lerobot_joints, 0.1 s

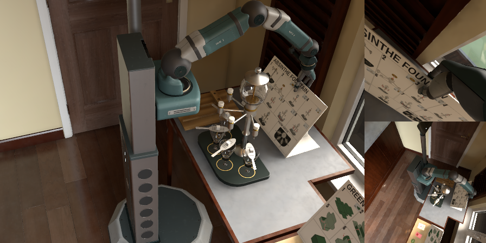R joints -3 55 75 39 -1, 663 49 229, -44 -4 -90, 89 7 -44, 0, tips 15 39 124, 19 51 126, 5 53 124. Torso joints 759. Base. Camera -314 -1271 1415, 23 70 -67, 96 -28 4
{"j1.pos": -3.3, "j2.pos": 55.0, "j3.pos": 75.1, "j4.pos": 39.2, "j5.pos": -1.1, "grip.pos": 0, "thumb_x.pos": 14.6, "thumb_y.pos": 38.9, "thumb_z.pos": 124.4, "index_x.pos": 19.2, "index_y.pos": 51.2, "index_z.pos": 125.5, "middle_x.pos": 4.7, "middle_y.pos": 52.6, "middle_z.pos": 123.8, "t1.pos": 758.6, "forward.pos": 0.0, "left.pos": 0.0, "turn_left.pos": 0.0}

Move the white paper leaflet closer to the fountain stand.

{"j1.pos": -3.3, "j2.pos": 55.0, "j3.pos": 75.1, "j4.pos": 39.2, "j5.pos": -1.1, "grip.pos": 2, "thumb_x.pos": 14.6, "thumb_y.pos": 35.8, "thumb_z.pos": 124.4, "index_x.pos": 20.2, "index_y.pos": 54.2, "index_z.pos": 125.5, "middle_x.pos": 4.7, "middle_y.pos": 55.6, "middle_z.pos": 123.8, "t1.pos": 758.6, "forward.pos": -0.1, "left.pos": 0.0, "turn_left.pos": 0.0}
